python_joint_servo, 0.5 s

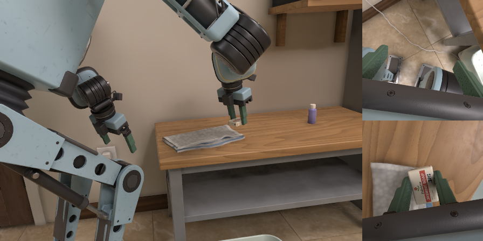R joints 58 42 -48 93 34 -72 52, 509 -305 530, 24 -6 -97, -21 -98 0, 37. L joints 53 3 -105 99 -1 -102 107, 183 -39 500, 36 9 -93, 7 -100 -7, 110. Torso joints 299. Camera -341 -722 822, 75 60 -29, 61 -79 -6
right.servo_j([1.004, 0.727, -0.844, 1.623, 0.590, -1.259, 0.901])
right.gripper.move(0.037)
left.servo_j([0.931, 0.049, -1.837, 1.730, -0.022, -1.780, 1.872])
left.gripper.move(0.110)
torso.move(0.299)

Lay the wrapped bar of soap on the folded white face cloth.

right.servo_j([0.934, 0.626, -0.928, 1.830, 0.415, -1.417, 1.125])
right.gripper.move(0.031)
left.servo_j([0.930, 0.049, -1.837, 1.729, -0.022, -1.779, 1.872])
